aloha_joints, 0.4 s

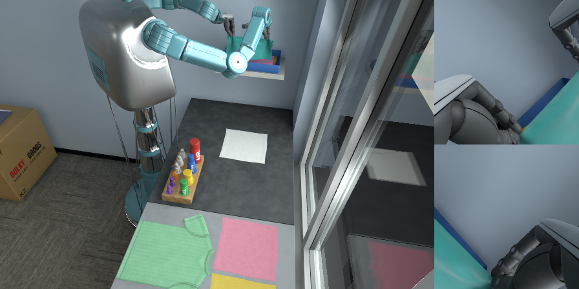R joints 58 33 -31 84 52 -68 -14, 629 -233 553, 35 -2 -94, 76 59 27, 0, tips 15 36 124, 22 46 124, 8 47 125. L joints 88 -7 -87 84 33 -100 110, 510 -99 551, 34 -12 -93, -88 -39 -27, 0, tips 12 -40 124, 21 -46 124, 2 -48 126. Torso joints 557. Base. Camera -533 -1231 1193, 48 56 -68, 77 -63 2
[1.542, -0.117, -1.514, 1.464, 0.576, -1.745, 1.925, 0.00, 0.012, -0.040, 0.124, 0.021, -0.046, 0.124, 0.002, -0.048, 0.126, 1.019, 0.569, -0.542, 1.469, 0.903, -1.179, -0.244, 0.00, 0.015, 0.036, 0.124, 0.022, 0.046, 0.124, 0.008, 0.047, 0.125, 0.557, 0.000, 0.000, 0.000]

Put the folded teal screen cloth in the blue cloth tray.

[1.539, -0.108, -1.514, 1.456, 0.577, -1.730, 1.917, 0.00, 0.018, -0.065, 0.113, 0.019, -0.029, 0.116, 0.004, -0.039, 0.120, 1.031, 0.553, -0.550, 1.439, 0.898, -1.173, -0.254, 0.00, 0.019, 0.064, 0.112, 0.019, 0.032, 0.117, 0.005, 0.038, 0.120, 0.557, 0.012, 0.009, -0.014]
